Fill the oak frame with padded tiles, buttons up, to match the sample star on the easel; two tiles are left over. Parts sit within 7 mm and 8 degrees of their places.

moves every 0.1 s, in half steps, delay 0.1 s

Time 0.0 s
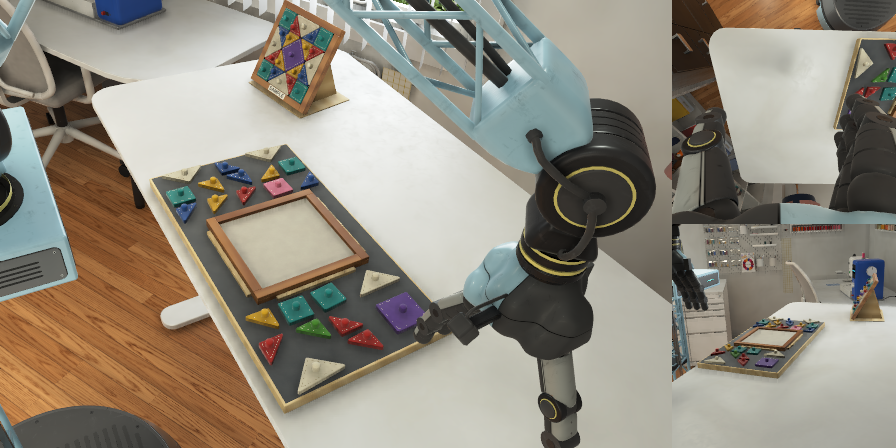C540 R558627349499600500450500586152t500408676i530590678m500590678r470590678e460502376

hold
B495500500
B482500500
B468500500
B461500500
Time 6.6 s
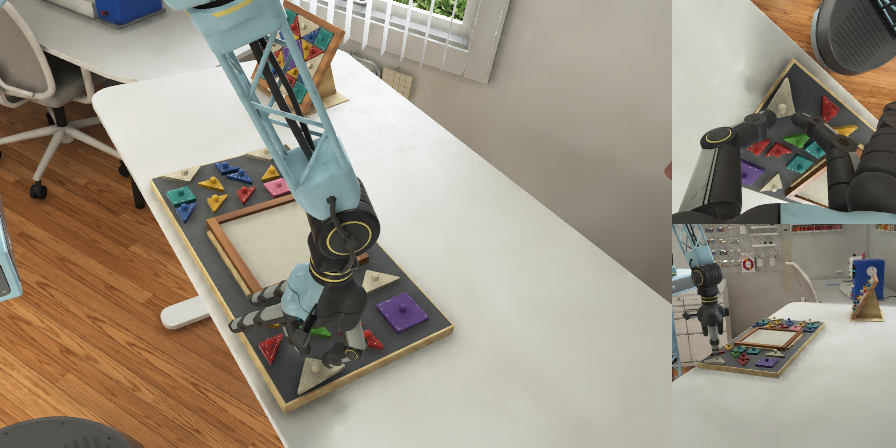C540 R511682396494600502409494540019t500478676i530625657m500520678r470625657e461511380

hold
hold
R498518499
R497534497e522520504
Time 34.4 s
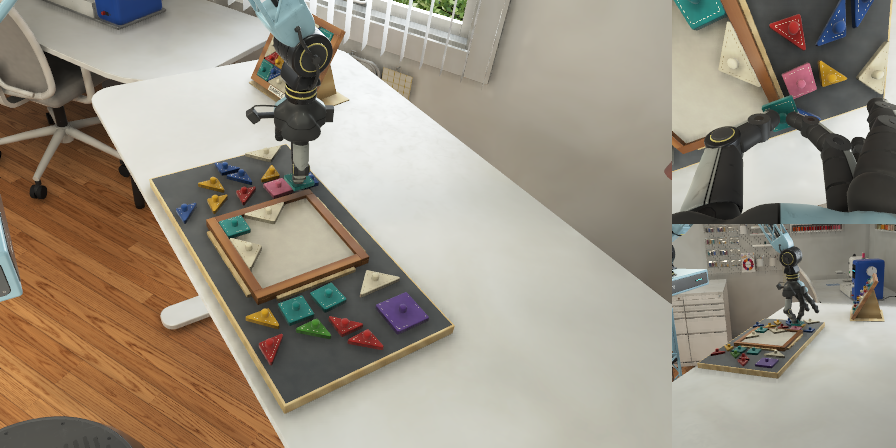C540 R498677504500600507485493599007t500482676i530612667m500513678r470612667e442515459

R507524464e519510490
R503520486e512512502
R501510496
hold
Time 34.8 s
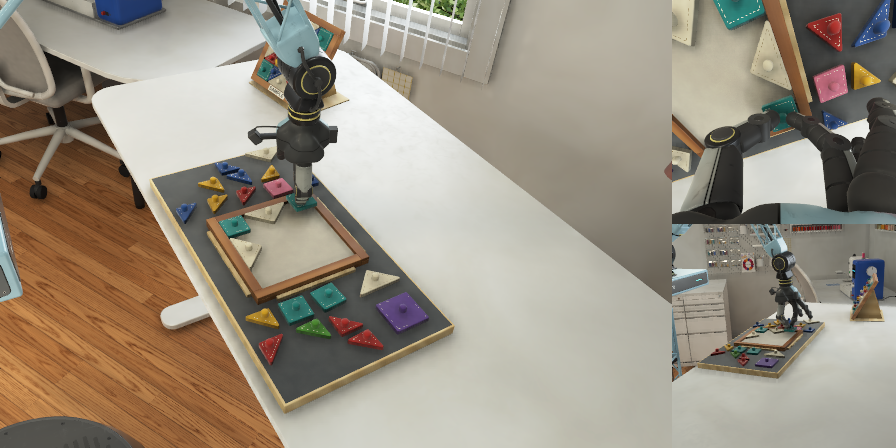C540 R500681495499600506485494599007t500482676i530611667m500513678r470611667e446516455

hold
R499502502
R497504503500498500500
R497508501
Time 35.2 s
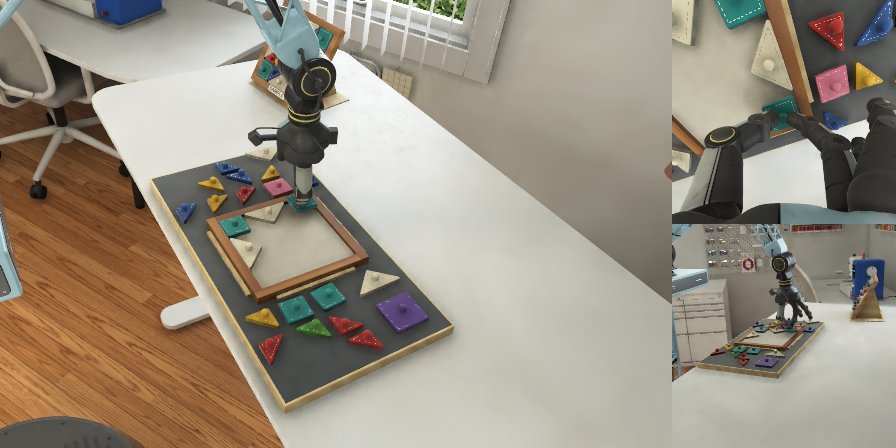C540 R500681495499600506485494599007t500482676i530611667m500513678r470611667e446516455

R500512500
R501514503
R501512503
R500508504
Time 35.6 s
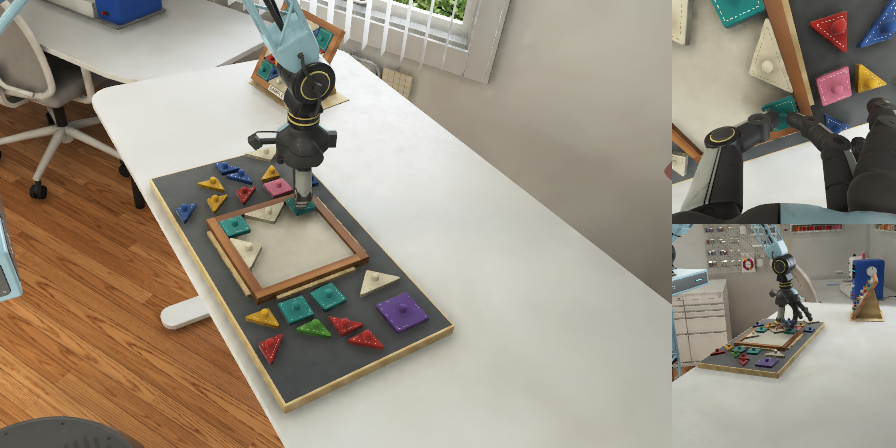C540 R499684495499600506484494599007t500482676i530611667m500513678r470611667e447518456

R500506504
hold
hold
hold
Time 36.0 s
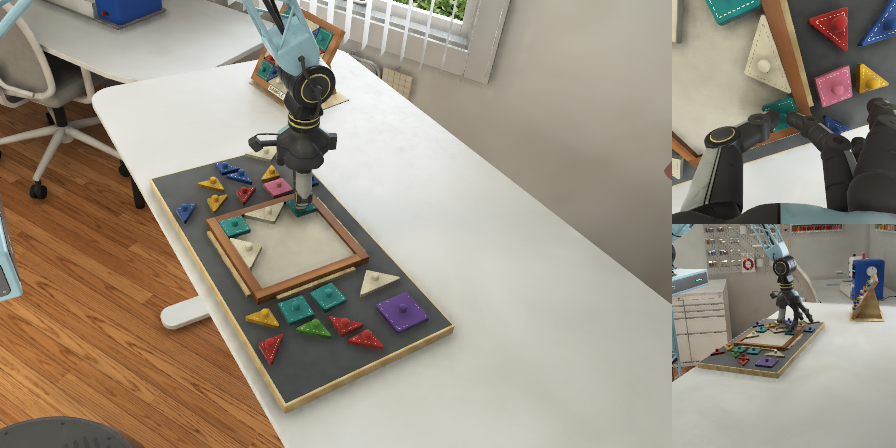C540 R500685496499600506484494599007t500482676i530611667m500513678r470611667e448519457

R500500500m500497499
R500498500t500501500m500499500
Rt500499500m500501500
hold
R500498500t500499500m500501500
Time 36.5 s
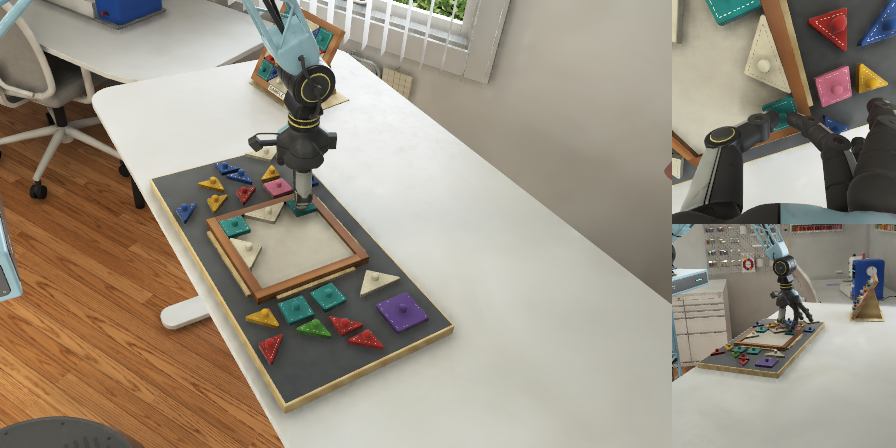C540 R500685496499600506484494599009t500481676i530611667m500514678r470611667e448518457

R500494500t500498500m500501500
R499484502t500497500m500503500
R495474509500496500500t500496500i500506496m500506500r500506496
R482474536500486500500t500498500i500509493r500509493
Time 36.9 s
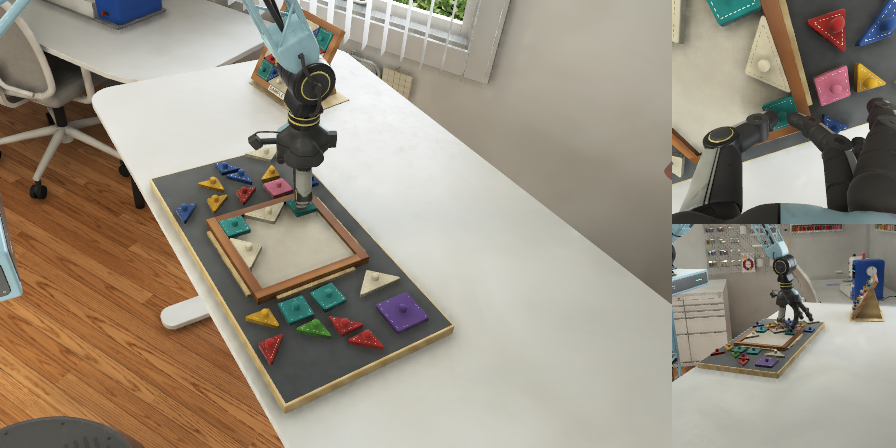C540 R499683496499600506484494598013t500479676i530612667m500516678r470612667e446516456

R469482565500476500500i500510492r500510492
R461492582500472500500i500507494r500507494
R459496587500472500500i500505496r500505496
R459498587500470500500e477516545
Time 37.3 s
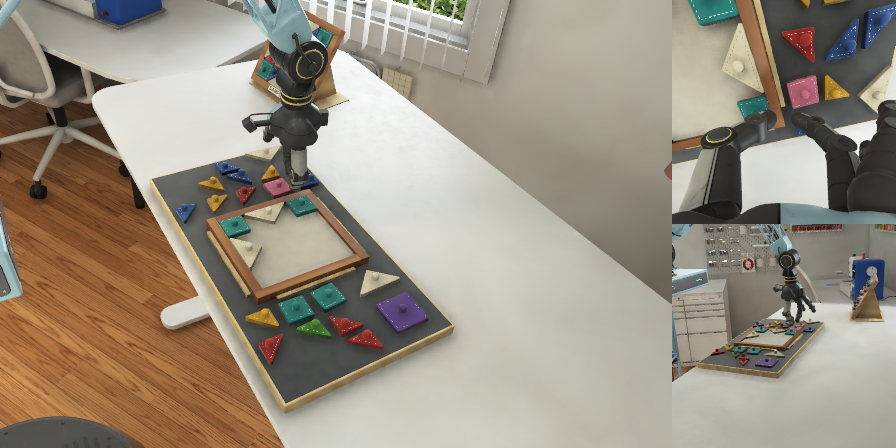C540 R494679508498600506469494595019t500478676i530622659m500520678r470622659e443517460

R458500589500470500500
R458500589500470500500
R460502585500470500500
R461504582500472500500
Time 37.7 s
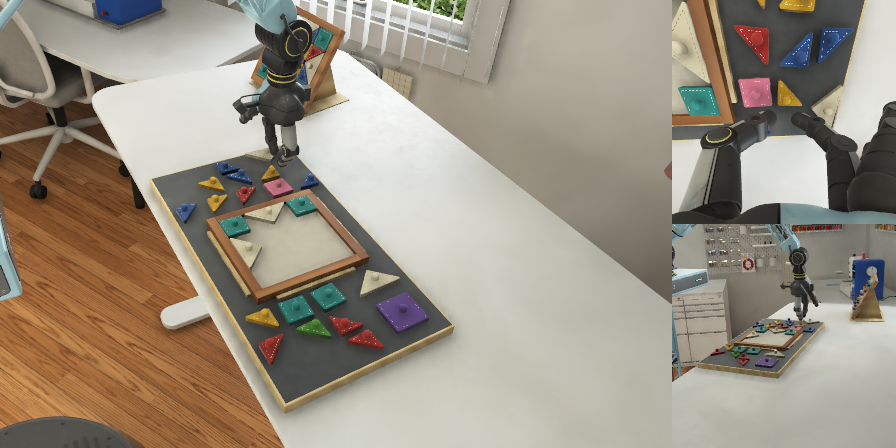C540 R484679530497600505446494584019t500478676i530625657m500520678r470625657e438522471

R463510576500474500500
R476518553502480501500
R488522527502488501500
R497516509
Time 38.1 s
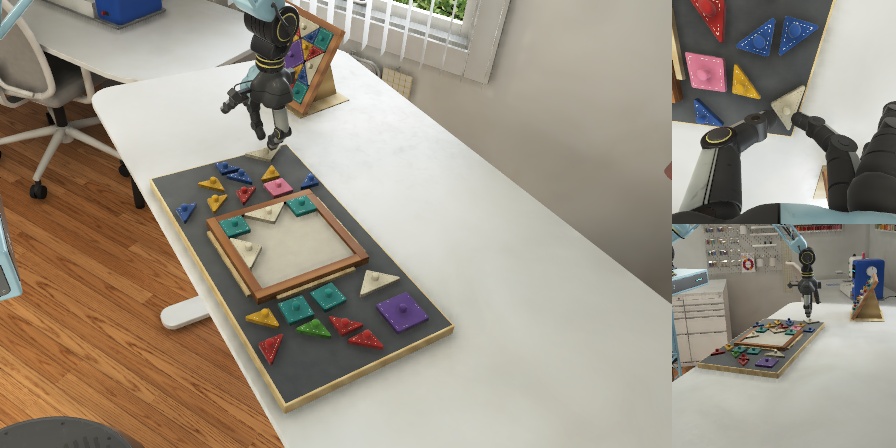C540 R477682544496600504433494574019t500478676i530625657m500520678r470625657e437527477

hold
hold
hold
hold
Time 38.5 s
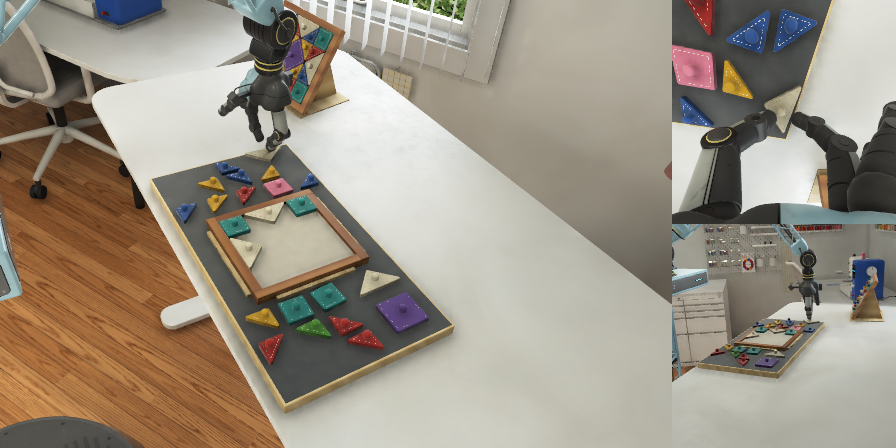C540 R477684545496600504432494573019t500478676i530624657m500520678r470625657e437528477

hold
R499510497
R500522496
R500522496
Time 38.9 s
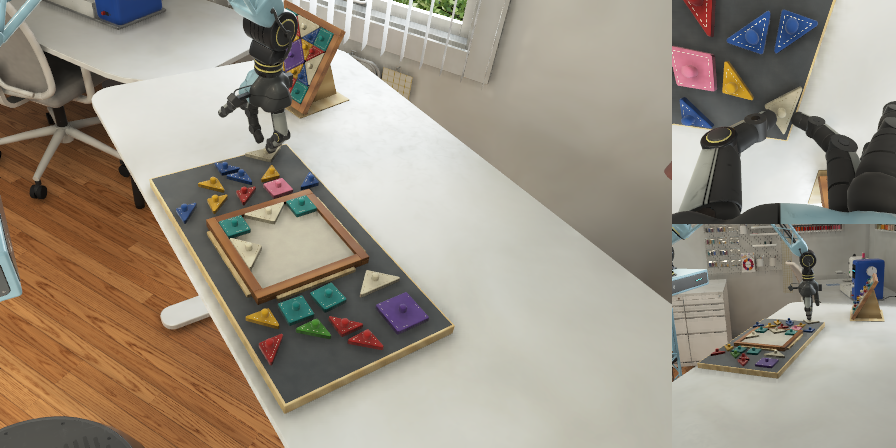C540 R477686544496600504432494573019t500478676i530624657m500520678r470625657e438529478

R501514498
hold
Rt500499500
hold
hold
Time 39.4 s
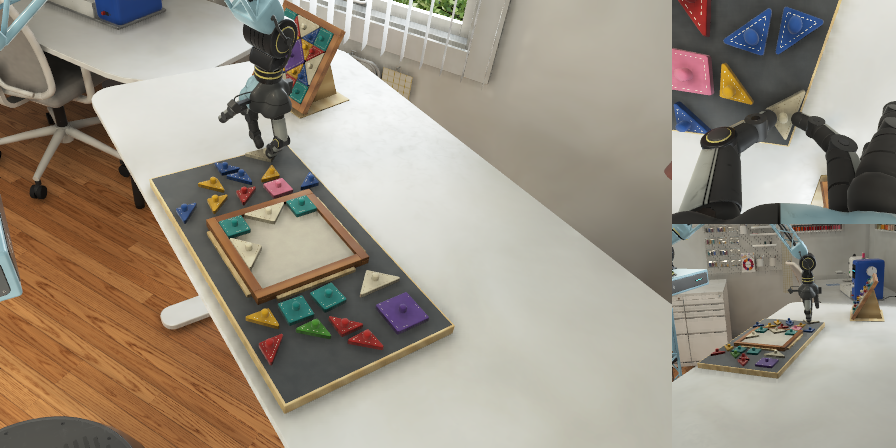C540 R477688544496600504432494573019t500478676i530624657m500520678r470624657e438530478

Rt500503500m500496500
Rt500505500m500495500
Rm500495500
Rt500505500m500495500
Rt500504500m500495500
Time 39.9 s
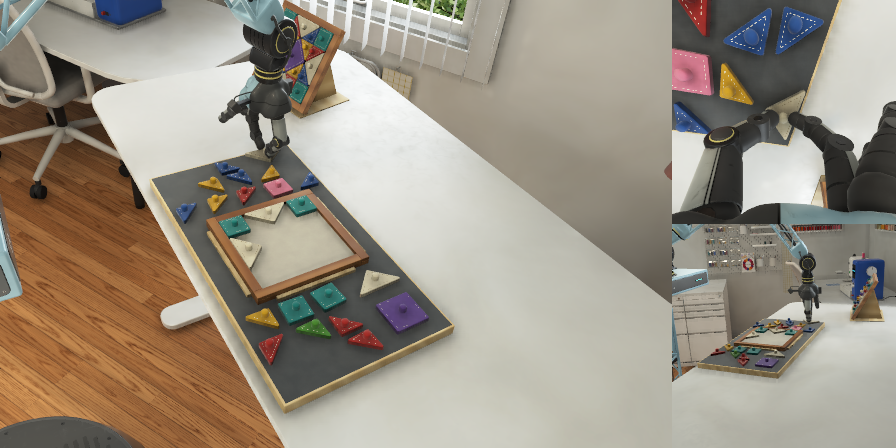C540 R477688544496600504432494573010t500482676i530624657m500515678r470624657e439530478

Rt500500501m500499500
Rt500502499i500497502m500495498r500497502
Ri500494505r500494505
R500492500t500504499i500492506m500494498r500492506
R500476500500502500500t500504499i500493505r500493505
R503462493500510500500i500494505r500494505
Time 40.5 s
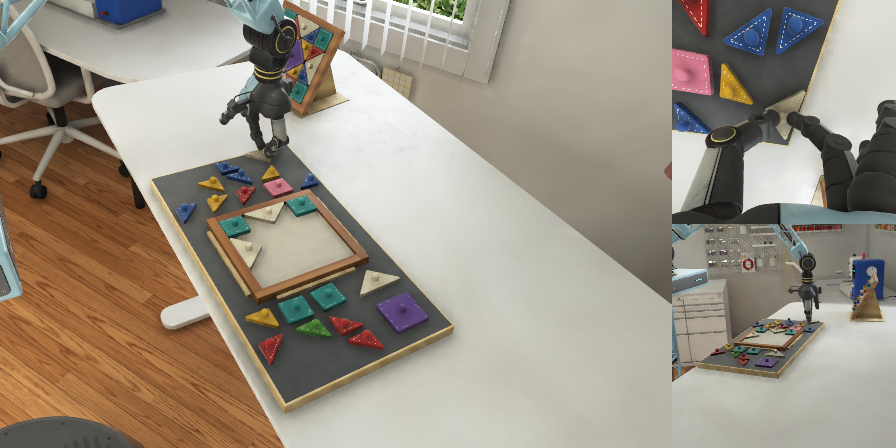C540 R477687544496600504432494573007t500483676i530618663m500513678r470618663e438529478

R510458480500522500500i500496503r500496503
R517464466500532500500i500496503r500496503
R524474453500536500500e485470482
R528484447500536500500
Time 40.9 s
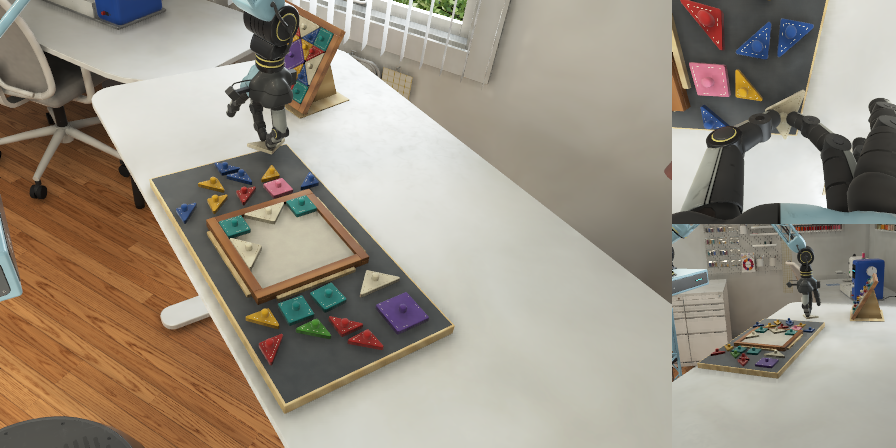C540 R480679538497600505446494584007t500483676i530612667m500514678r470612667e435522473

R528492447500534500500
R529496445500534500500
R529498445499536502500
R527500444499536502500
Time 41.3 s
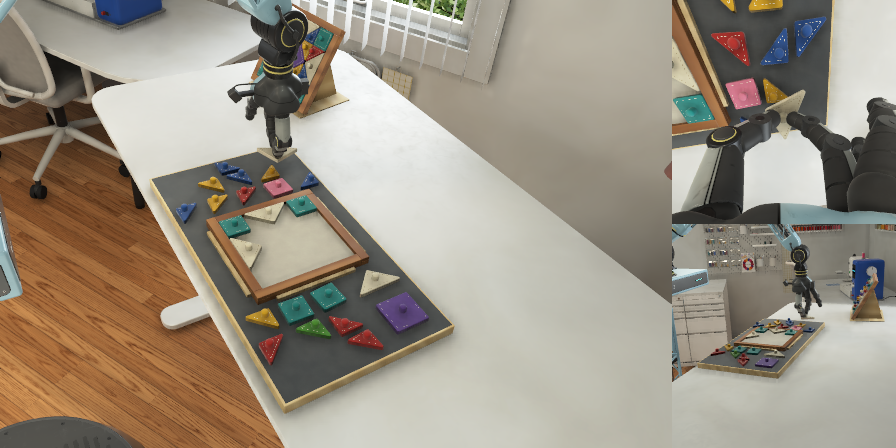C540 R485677528498600506467493594007t500483676i530611667m500514678r470611667e435519470

R530500443498534499500
R530500443498534499500
R528498447500534500500
R527500444500536500500
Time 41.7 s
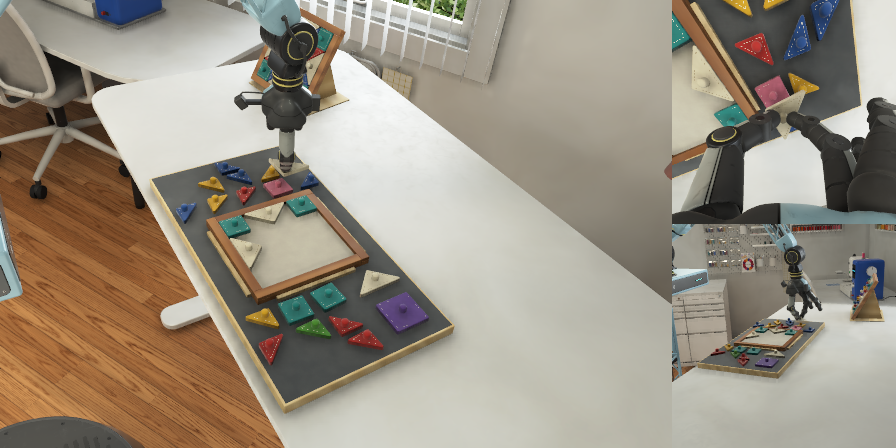C540 R492677515500600506497494600007t500483676i530611667m500514678r470611667e437516465

R527500444500536500500e502494490
R529500445500534500500e501496492
R529500445500534500500
R529500445498536499500
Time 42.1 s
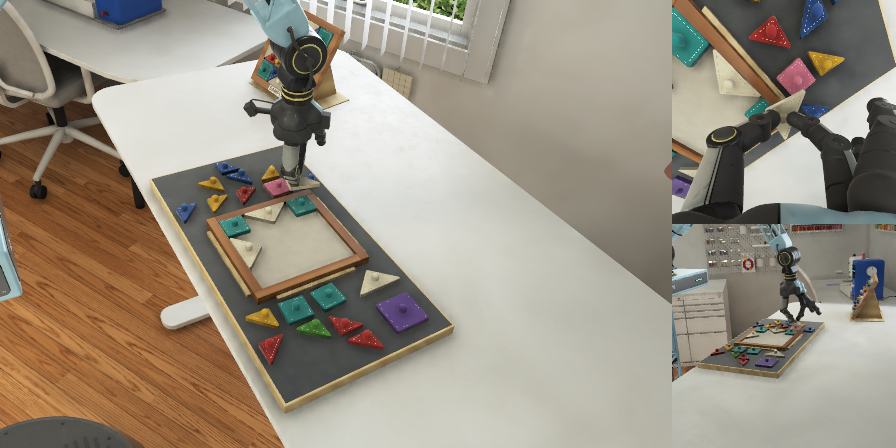C540 R497677504501600506521493598007t500483676i530611667m500514678r470611667e437515463

R527500444498536499500
R527500446500534500500
R529500445500534500500
R529504445500534500500
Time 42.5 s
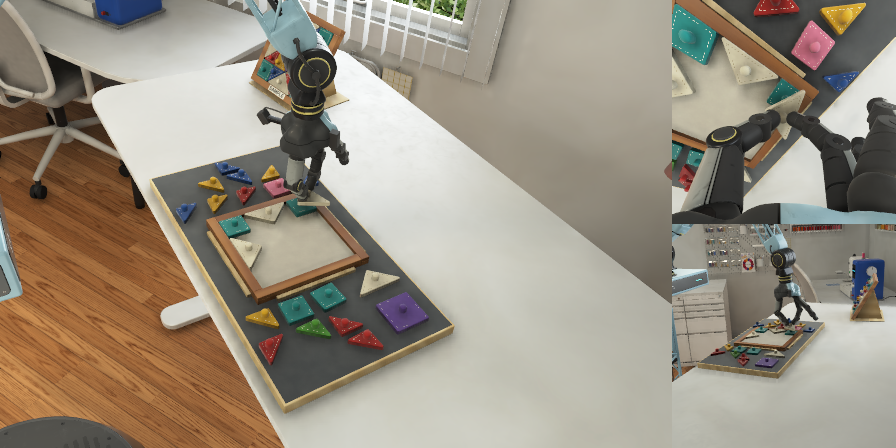C540 R504677490503600505549494587007t500483676i530611667m500514678r470611667e439514460

R526508448500534500500
R522514459500526500500
R513520477500516500500
R505520491498508499500
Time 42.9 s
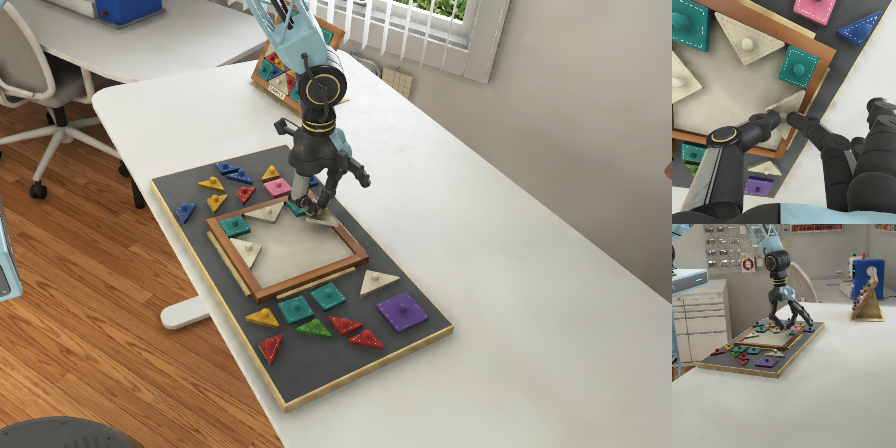C540 R509679481504600505566494575007t500483676i530611667m500514678r470611667e442515458

hold
R500502500500500500500
hold
hold
